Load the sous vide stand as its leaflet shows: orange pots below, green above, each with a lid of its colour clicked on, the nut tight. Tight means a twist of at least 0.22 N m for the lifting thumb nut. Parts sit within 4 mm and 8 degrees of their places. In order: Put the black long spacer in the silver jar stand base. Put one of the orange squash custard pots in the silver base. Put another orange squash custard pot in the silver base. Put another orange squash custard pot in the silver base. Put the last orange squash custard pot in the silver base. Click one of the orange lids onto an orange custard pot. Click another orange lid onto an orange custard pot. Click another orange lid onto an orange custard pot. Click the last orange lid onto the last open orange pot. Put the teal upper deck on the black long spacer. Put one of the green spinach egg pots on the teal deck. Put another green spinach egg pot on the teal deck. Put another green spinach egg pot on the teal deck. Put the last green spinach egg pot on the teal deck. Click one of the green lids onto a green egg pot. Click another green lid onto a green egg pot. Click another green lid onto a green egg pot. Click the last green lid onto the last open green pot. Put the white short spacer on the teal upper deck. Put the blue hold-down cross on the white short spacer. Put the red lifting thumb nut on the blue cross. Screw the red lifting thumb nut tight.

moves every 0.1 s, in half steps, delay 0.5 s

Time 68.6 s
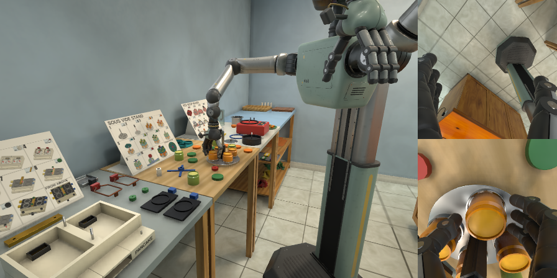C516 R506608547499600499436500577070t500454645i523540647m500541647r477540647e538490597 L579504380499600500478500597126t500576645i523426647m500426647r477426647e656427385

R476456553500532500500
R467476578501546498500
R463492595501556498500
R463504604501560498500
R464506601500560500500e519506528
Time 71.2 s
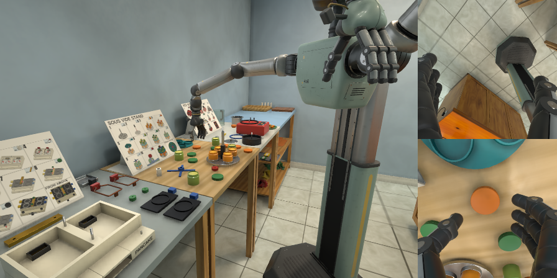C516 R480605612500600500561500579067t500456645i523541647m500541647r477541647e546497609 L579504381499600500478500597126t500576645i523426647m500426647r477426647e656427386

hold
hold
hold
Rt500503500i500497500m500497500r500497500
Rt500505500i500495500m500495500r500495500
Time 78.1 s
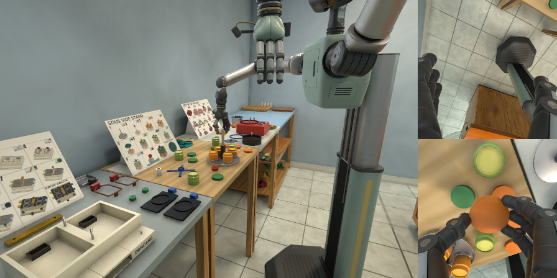C516 R521592613500600501580499561049t500469644i523527647m500536646r477525646e584489632 L539504410499600500514500599126t500576645i523426647m500426647r477426647e613427387

R486498385
R486498381500498500500
R487498384498496499500
R486496390e447500437
R491498417
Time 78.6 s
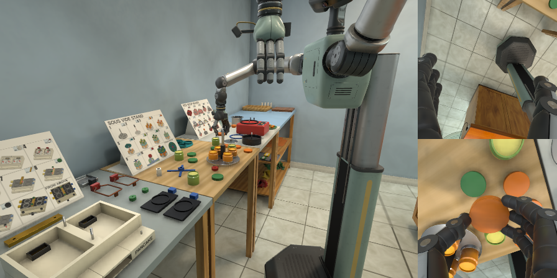C516 R518592597499600500579500562049t500469644i523527647m500536646r477525646e578490627 L539504410499600500514500599126t500576645i523426647m500426647r477426647e613427387

R495498444500498500500
R499500470
hold
hold
hold
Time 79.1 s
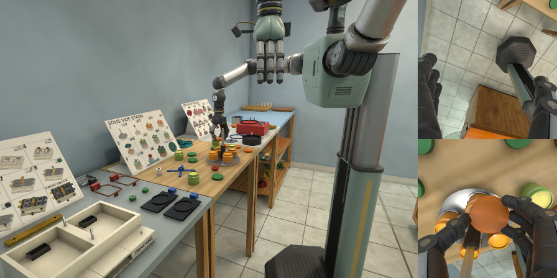C516 R514592568500600500577500563049t500469644i523527647m500536646r477525646e565491613 L539504409499600500514500599126t500576645i523426647m500426647r477426647e612426387

hold
hold
R502510501502500501500
R502524501
R504534502502500501500
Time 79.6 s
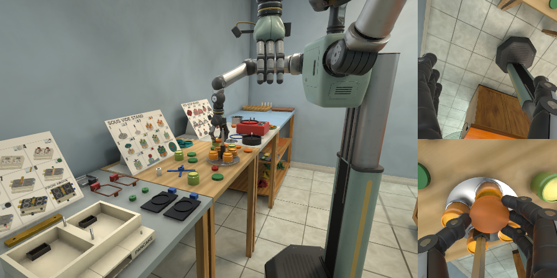C516 R514592564500600500577500564049t500469644i523527647m500536646r477525646e563491610 L539504409499600500514500599126t500576645i523426647m500426647r477426647e613426386

R504536502
R504530502
R504522502
R502516501
R502512501
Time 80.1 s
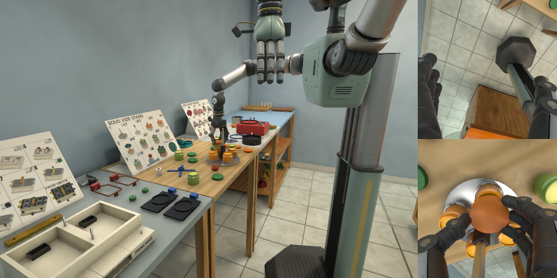C516 R514597564499600501577500564049t500469644i523527647m500536646r477525646e563494609 L539504409499600500514500599126t500576645i523426647m500426647r477426647e613426387

R502514501
R502518501
R504522502500500500500
R504526502
hold
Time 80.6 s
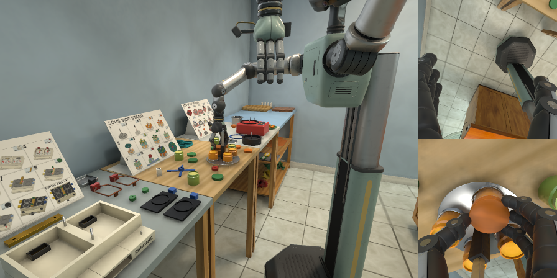C516 R514602564499600502577500564049t500469644i523527647m500536646r477525646e562497608 L539504409499600500514500599126t500576645i523426647m500426647r477426647e613426387

hold
R503512504
R503502504
R502502501
R502502501
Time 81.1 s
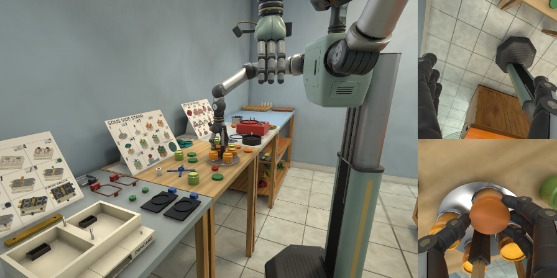C516 R514603564499600502577500564049t500469644i523527646m500536646r477525646e562497607 L539504409499600500514500599126t500576645i523426647m500426647r477426647e612426387

R504502502
hold
R502498501
hold
hold
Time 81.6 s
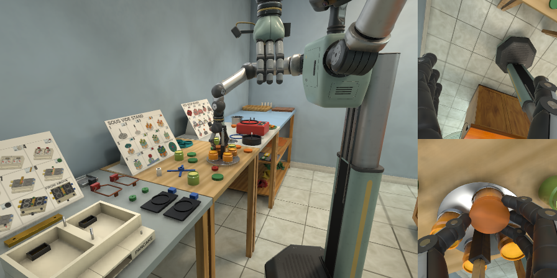C516 R514602564499600502577499564049t500469644i523527647m500536646r477525646e562497608 L539504409499600500513500599126t500576645i523426647m500426647r477426647e612426387

hold
Rt500526492i500484496m500485498r500487497
Rt500511498i500493499m500494500r500494499
Rt500499500i500500501m500501500r500501500
Ri500501500
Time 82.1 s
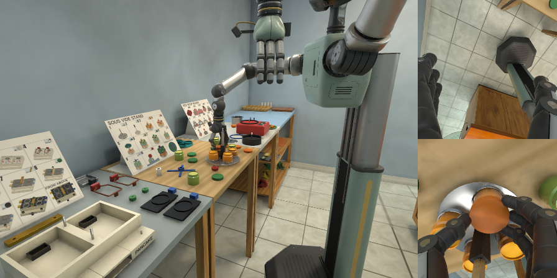C516 R513602564499600502577499564049t500469644i523527647m500536646r477525646e562497608 L539504409499600500514500599126t500576645i523426647m500426647r477426647e612426387

hold
Rt500500499i500501500m500501500r500501500
Rt500499500i500502500m500502500r500502500
Rt500494500i500508500m500506500r500508500
R504500502t500489500i500514499m500509500r500516500
Rt500491500m500507500r500515500
Ri500507499m500503500r500509500
Ri500501500r500502500
R502496501m500498500
R503480504500502500500
